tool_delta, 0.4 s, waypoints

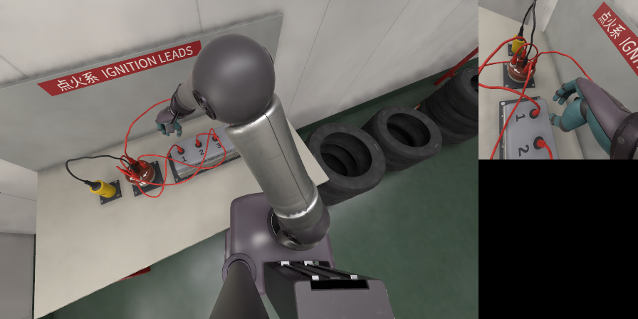R -260 605 404, -1 100 -3, -96 0 26, 27, tips 15 25 124, 24 68 125, 6 68 125, -10 40 66, -22 39 60. Base. Camera 836, 0 90 43, 100 0 0

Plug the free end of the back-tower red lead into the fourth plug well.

R510499552500500500473t504535487i497481494m500481493r500500497l501501498 B500500500
